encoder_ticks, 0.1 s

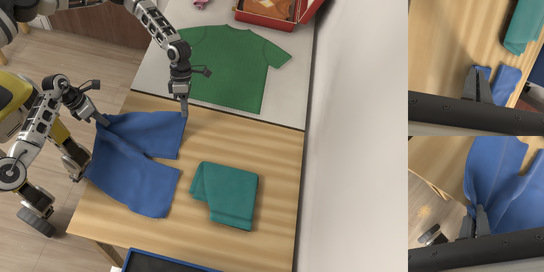R joints 49 -10 -97 98 18 -92 39, 296 175 862, 49 22 -84, 82 -45 36, 4. L joints 60 66 -73 87 96 -50 38, 519 330 902, 37 -38 -85, 34 -79 50, 3. Torso joints 454. Base. Camera 823 -217 1836, -19 47 -86, 87 50 8
2608,1931,949,3161,2251,997,2497,4,2728,2802,1212,3035,3146,1477,2481,3,454,0,0,2048

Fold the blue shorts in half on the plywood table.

2597,1944,955,3175,2233,995,2529,0,2772,2792,1170,3053,3108,1472,2532,6,454,0,0,2048
